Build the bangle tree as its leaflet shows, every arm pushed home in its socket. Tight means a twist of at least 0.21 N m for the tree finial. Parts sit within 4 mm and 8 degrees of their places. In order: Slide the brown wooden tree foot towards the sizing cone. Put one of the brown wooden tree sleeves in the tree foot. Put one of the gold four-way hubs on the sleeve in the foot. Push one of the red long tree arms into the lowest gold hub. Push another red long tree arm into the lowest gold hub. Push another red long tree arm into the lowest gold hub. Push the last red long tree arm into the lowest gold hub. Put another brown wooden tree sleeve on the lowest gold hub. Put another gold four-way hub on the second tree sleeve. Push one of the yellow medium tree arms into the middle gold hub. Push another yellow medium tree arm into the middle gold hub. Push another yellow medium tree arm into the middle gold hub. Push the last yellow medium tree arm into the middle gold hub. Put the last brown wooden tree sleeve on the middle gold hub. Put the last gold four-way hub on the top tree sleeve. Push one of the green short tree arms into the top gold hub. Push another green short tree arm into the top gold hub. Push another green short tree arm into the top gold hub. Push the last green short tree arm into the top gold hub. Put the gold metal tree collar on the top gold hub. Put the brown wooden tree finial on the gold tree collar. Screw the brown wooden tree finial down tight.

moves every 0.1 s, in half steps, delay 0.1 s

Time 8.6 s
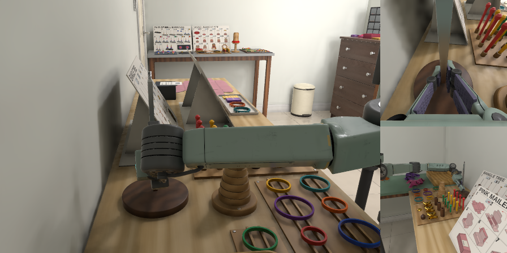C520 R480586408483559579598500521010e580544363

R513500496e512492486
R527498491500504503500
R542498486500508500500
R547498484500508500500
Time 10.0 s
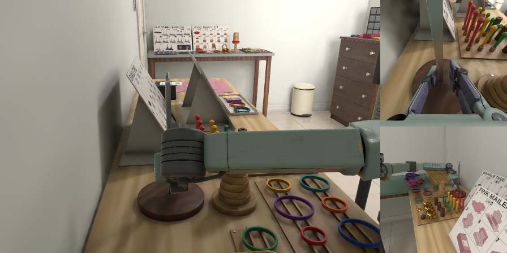C520 R491586405488559580599500515028e588543356

R504488483
R507474466500498500514
R515460457500492500500
R523452463499484499500
R531450480499472499500
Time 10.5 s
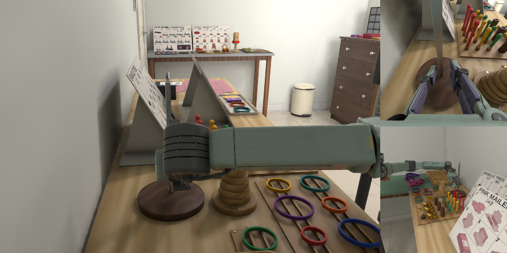C520 R492581399486559580598500517033e591541354

R535454500499464499500
R538462512499462499500
R539464516500462497500e591446466
R537466520500462497500e583438475
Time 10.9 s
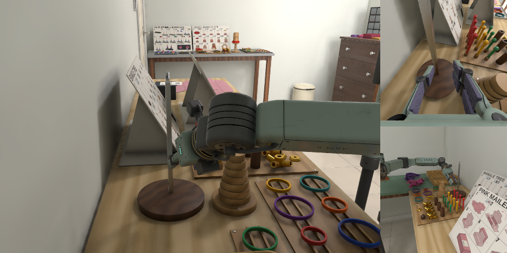C520 R499572398469560574592499539042e608534344

R536468524500462497500
R536470527499460499500
R534474531499460499500
R532476538500462497500
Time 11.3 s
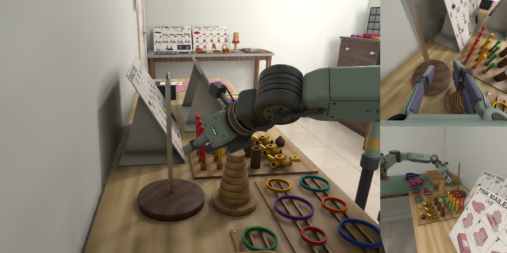C520 R506565402451561562577498563042e623519341

R529480541500464497500
R523488536501470499500e512390543
R516494529500478500500e503418538
R512498525500484500500e497438535
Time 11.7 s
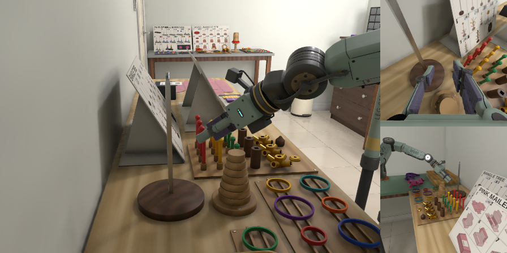C520 R512561410437562547559498581042e630495348

R510498526500486497500e495456527
R511498530500486497500e495480513
R509500533500484497500e490496504
R507504537500484500500e485514495
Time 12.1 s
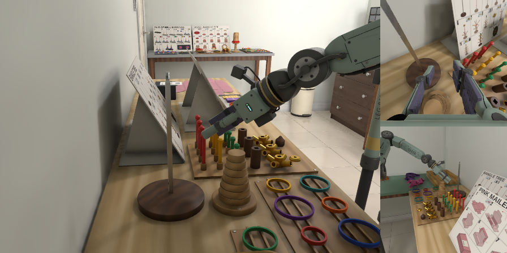C520 R515561416433563540549497587042e629485353

R505506541500484500500e480540481
R505506541500484500500e474564469
R507508546500482500500e460582466
R513516564499474499500e425608471
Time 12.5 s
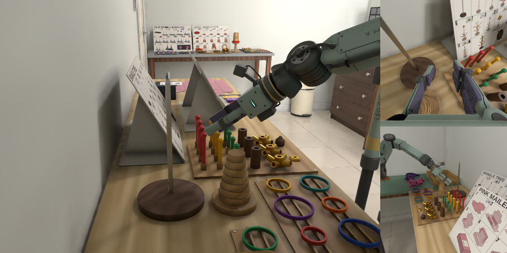C520 R516562424430563532539497592042e625492350

R520524584500466497500e385602499
R530526589500460497500
R538526579499460499500
R544528571499458499500
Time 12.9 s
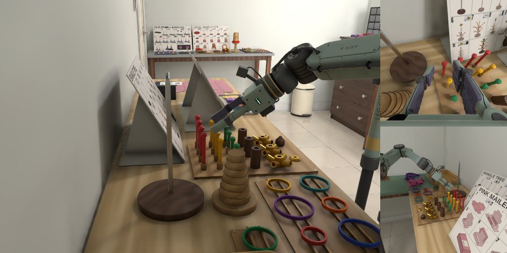C520 R520566439425564516519497598042e605510349

R547530563497458497500
R551528556497460497500e376498611
R553528552497460497500e390486623
R555528545499460496500e407492629
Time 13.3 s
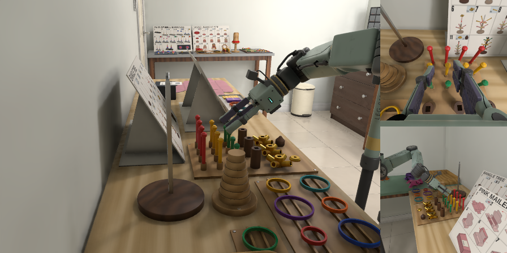C520 R530571452424565494490497599042e579511368

R556528543499460496500e421490635
R559528541497460497500e436478640
R559528538496460496500e453468641
R554528535497462494500e468476625
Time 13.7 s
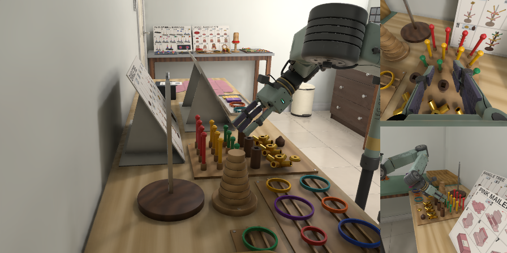C520 R541577461430566473463498593042e562508395

R543528526499468496500e480490600
R525526512500478497500e489504562
R506520500499488499500e493510522
Re497506500
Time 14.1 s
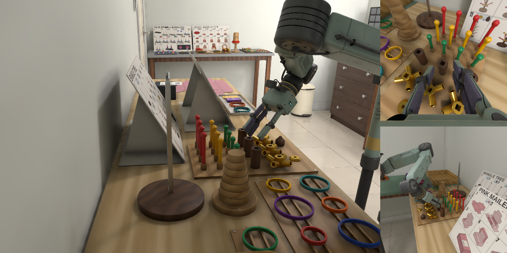C520 R550582467438567458443500582042e557506415

R499504499
hold
hold
R492508494
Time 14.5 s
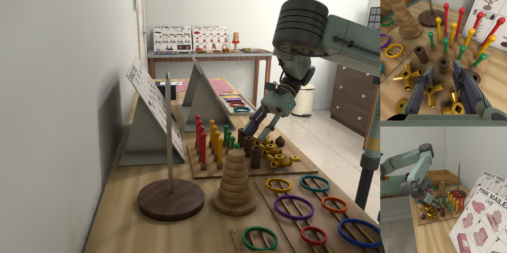C520 R550584466440567456442500581042e557507416

R485516489501500499500
R479524484
R478526485
R481522485
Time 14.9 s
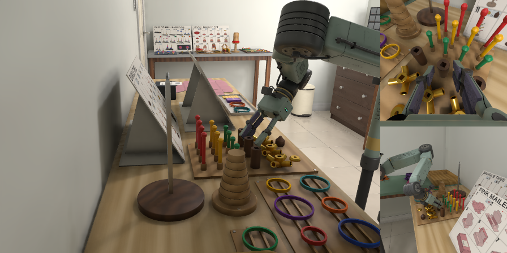C520 R547587464440567457442500581042e557508413

R485516489
R492508494
hold
hold
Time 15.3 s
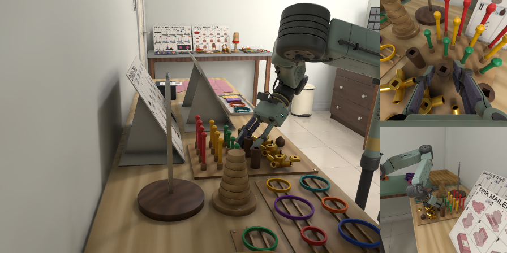C520 R544590462440567457442500581042e557509411

R501500501500500500460
R500500500500500500460
R500500500500500500460
hold
hold
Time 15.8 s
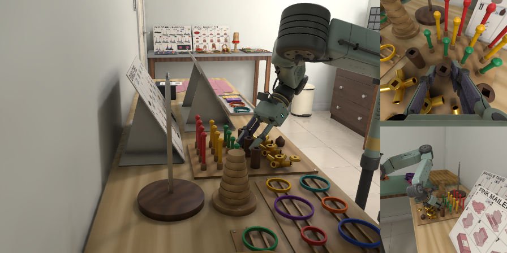C520 R544590462440567457442500581029e557509411

hold
hold
hold
R500480500
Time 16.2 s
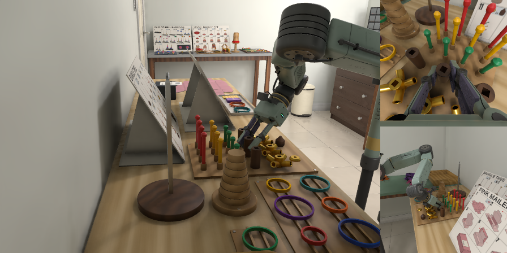C520 R544590462440567457442500581026e557509411

R497456497
R488432481
R475418461
R463414442500498500500
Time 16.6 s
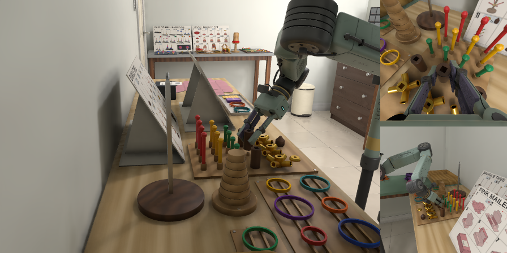C520 R543583461440567457442500581026e559504407

R456418434500496500500
R449420433e550482413
R445422434499498501500e547496418
R442424434499496501500
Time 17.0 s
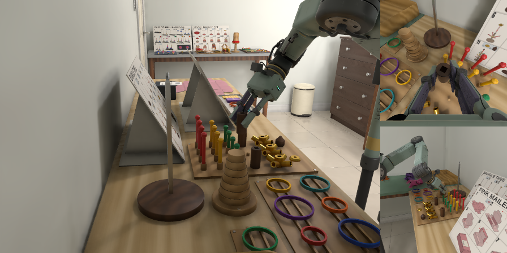C520 R536567450441568456441500580026e570495389

R439426437e549484444
R438424438500498503500e536510448
R438428438500496503500e529516455
R436428436e530502467
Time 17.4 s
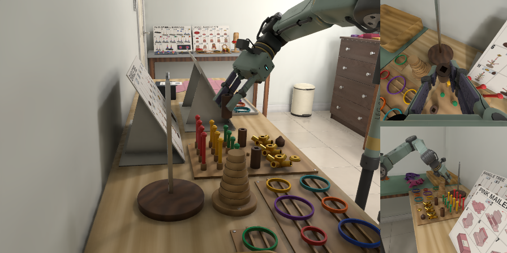C520 R523551437442568455439500579026e580494376

R433426439499498501500
R433424439499498501500
R433426439e517490489
R433424439499496501500e500514489
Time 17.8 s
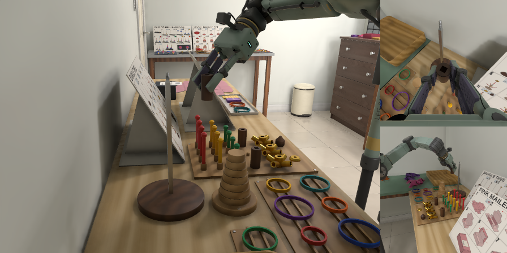C520 R508534422443568454437500578026e585493371

R436428439e493516495
R436434442
R444442448500498503500
R461464463
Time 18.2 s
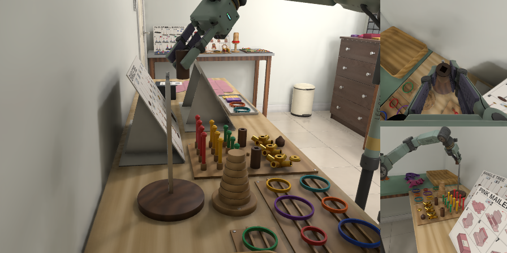C520 R495520410444568453436500577026e585495370

R475488479
R490502493499500501500
R496502498
hold
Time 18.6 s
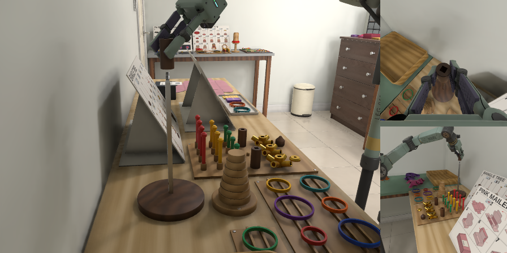C520 R489515404444567452435500576026e585494371

hold
hold
hold
R501500501
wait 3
R499504499
R499508499
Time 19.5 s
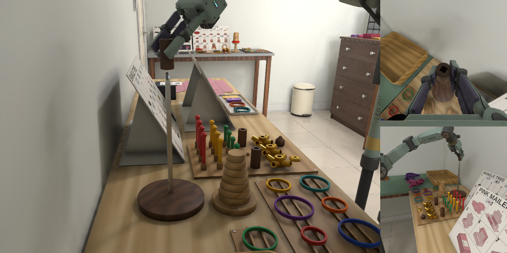C520 R489515405444567452435500576026e585494371

R499516499499500501500
R500522500
R500528500
R500530500
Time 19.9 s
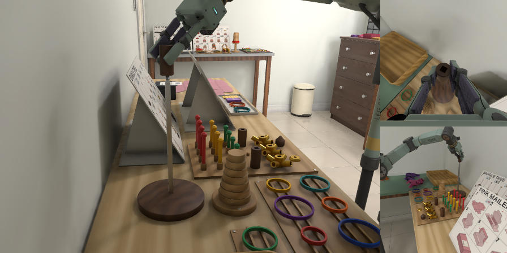C520 R489519405443567452435500576026e585495370

R500536500
R500546500
R499566499
R500586500
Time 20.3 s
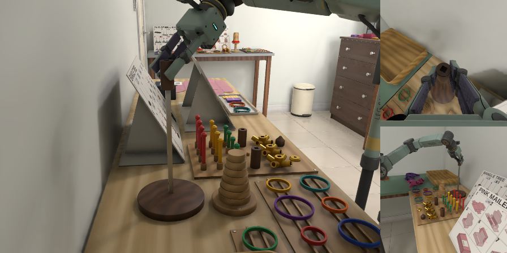C520 R489527405443567451435500576026e584498369

R500596500
R499596501
R499598501
R499598501
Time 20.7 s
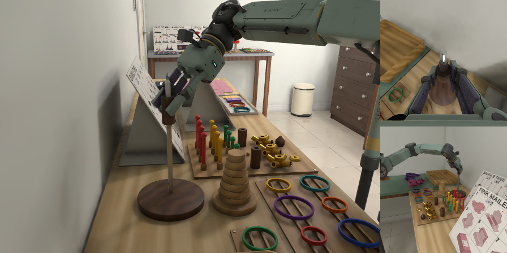C520 R489544405443566451435500576026e583506366

R500598500
R500598500
R500600500
R500596500
